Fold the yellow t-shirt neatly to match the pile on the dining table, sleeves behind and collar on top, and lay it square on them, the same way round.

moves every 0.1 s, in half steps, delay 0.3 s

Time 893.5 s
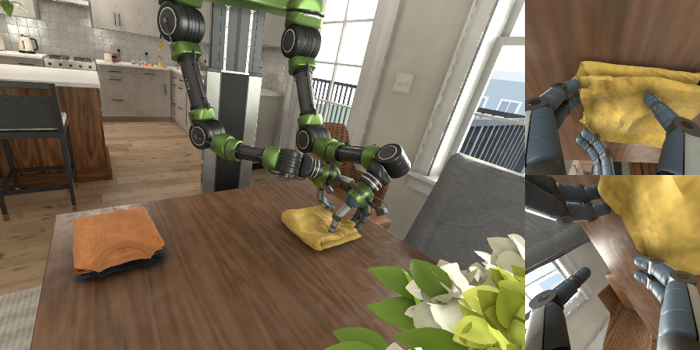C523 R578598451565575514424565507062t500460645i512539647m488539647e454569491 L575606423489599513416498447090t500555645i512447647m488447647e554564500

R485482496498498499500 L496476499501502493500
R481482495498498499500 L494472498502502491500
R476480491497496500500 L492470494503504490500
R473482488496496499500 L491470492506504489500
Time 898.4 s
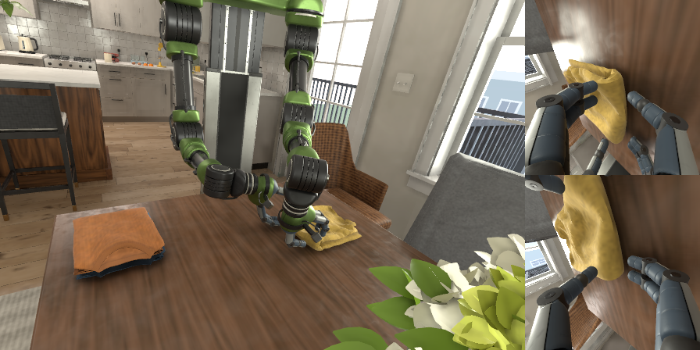C523 R527603426565573521431568478042t500470646i512529647m488529647e438571486 L545603400551574543428565475042t500530646i512471647m488471646e530541466

R509508508 L507510511
R509506508 L508506509
R511504509 L510504510
R512502510 L511502509
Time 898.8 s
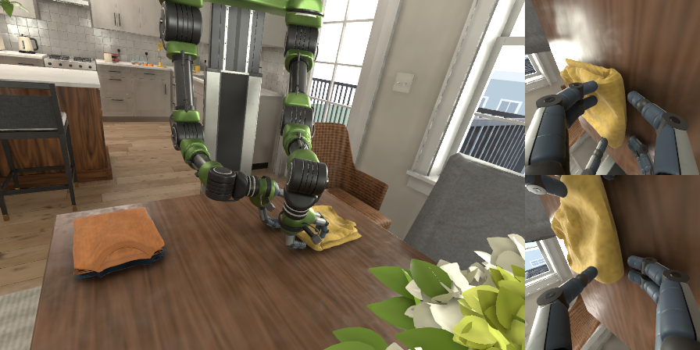C523 R528605427565573521431568477042t500470646i512529647m488529647e438571487 L545606402551574543428565475042t500530646i512471647m488471646e531543468

R512500510 L512502510
R514500509t500501500 L512502510t500499500
R511502506t500505499i500497499m500497499 L511504509t500495499i500504500m500503500
R508502506t500511497i500492498m500492498 L508504506t500490497i500508498m500508498
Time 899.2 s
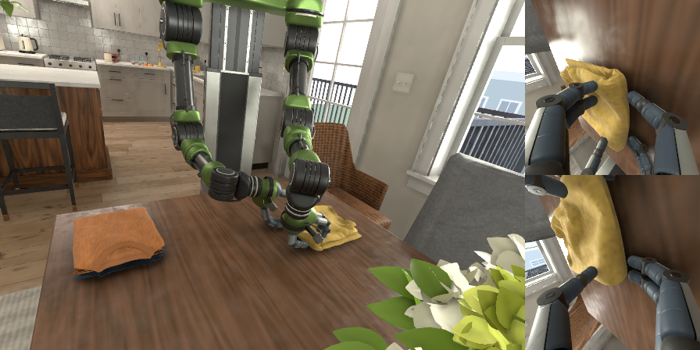C523 R530606428565573521431568477042t500470646i512529647m488529647e438571487 L547606403551574543428564475041t500530646i512471647m488471646e531545469

R505502507t500519493i500485496m500485496 L506504505t500482494i500514496m500514496
R503504505t500525490i500479494m500479494 Lt500478491i500518494m500518494
R503504505t500520492i500483495m500483495 L502504504t500483494i500514496m500514496
R502506504t500510498i500490498m500490498 L502504504t500493499i500508499m500508499
